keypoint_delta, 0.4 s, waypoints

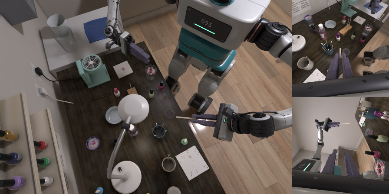R -25 778 556, 76 6 -65, -8 100 -1, 26. L 180 753 225, -59 74 31, 31 -15 94, 10. Base. Camera 994, -4 91 40, 100 4 0

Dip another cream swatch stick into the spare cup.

R500501500 L517538595464414546456411559 B500500500
